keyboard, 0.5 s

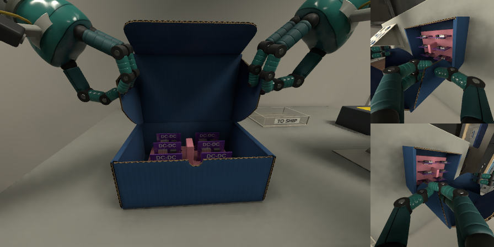R 135 29 252, -62 78 3, -77 -61 -21, 0, tips 0 -5 144, 12 0 143, -12 12 147. L -101 43 246, 67 74 11, -74 66 13, 5, tips 0 13 128, 12 -8 132, -12 -10 132. Base. Head 0 22. Camera 1067, 0 37 93, 100 0 0

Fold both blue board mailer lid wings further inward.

R> a16 r1 k6 e7 j3 thumb 0 -1 2 middle 0 -2 -1 L> d15 r1 w2 k7 q7 l4 x5 thumb 0 0 1 index 0 2 -2
